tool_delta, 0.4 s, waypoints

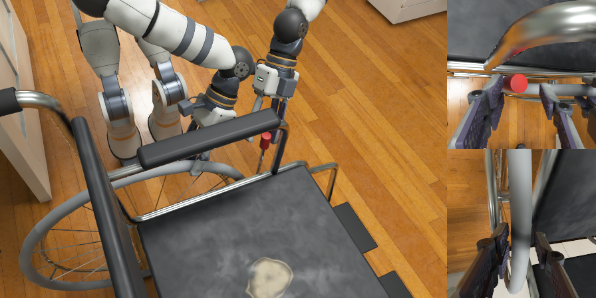R -30 677 442, -35 82 -45, 51 -23 -83, 33. L 119 649 506, -18 83 -52, -83 -41 -38, 47. Camera 1240, 5 81 58, 100 -6 0

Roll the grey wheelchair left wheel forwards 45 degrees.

R510499500491503501519 L500503501499500500499
